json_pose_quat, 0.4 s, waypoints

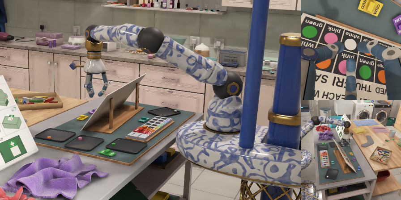R 615 45 145, -2 1 -100, -8 -100 0, 27, tips 0 -22 147, 18 11 146, -19 11 146. Base. Camera -315 1576 608, 39 -88 -26, -91 -41 4
{"arm": {"position": [0.615, 0.045, 0.145], "rotation": [0.003, -0.999, 0.039, 0.010], "gripper": 0.027, "thumb": [0.000, -0.022, 0.147], "index": [0.018, 0.011, 0.146], "middle": [-0.019, 0.011, 0.146]}, "base": [0.000, 0.000, 0.000]}

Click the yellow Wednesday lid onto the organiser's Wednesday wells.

{"arm": {"position": [0.686, 0.014, 0.058], "rotation": [-0.001, -0.979, 0.202, 0.008], "gripper": 0.026, "thumb": [0.000, -0.021, 0.146], "index": [0.019, 0.010, 0.146], "middle": [-0.019, 0.011, 0.147]}}
